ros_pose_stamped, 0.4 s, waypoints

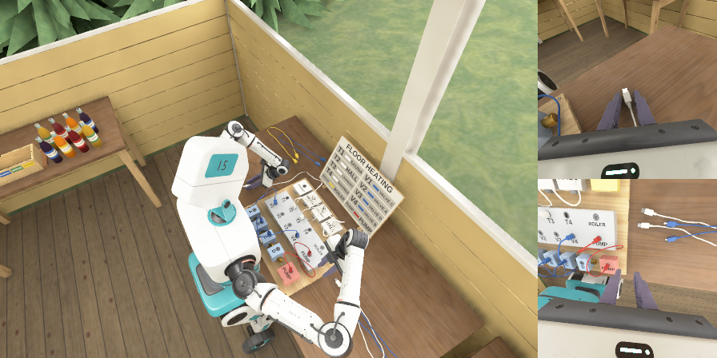R 328 -271 212, -31 14 -94, -9 -99 -12, 30. L 288 376 17, -64 42 -64, 55 84 0, 30. Base. Camera 28 -599 1383, 22 56 -80, 88 -46 -8
right_pose: {position: {x: 0.3282, y: -0.2712, z: 0.2120}, orientation: {x: -0.984, y: 0.037, z: 0.161, w: 0.067}}
right_gripper: {position: 0.0298}
left_pose: {position: {x: 0.2878, y: 0.3757, z: 0.0169}, orientation: {x: -0.259, y: -0.869, z: -0.121, w: 0.404}}
left_gripper: {position: 0.0299}
base: {forward: 0.0000, left: 0.0000, turn_left: 0.000}

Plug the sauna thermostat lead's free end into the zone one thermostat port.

right_pose: {position: {x: 0.3710, y: -0.3632, z: 0.2285}, orientation: {x: -0.977, y: -0.210, z: 0.002, w: -0.047}}
left_pose: {position: {x: 0.2881, y: 0.3759, z: 0.0157}, orientation: {x: -0.259, y: -0.869, z: -0.121, w: 0.403}}
left_gripper: {position: 0.0000}
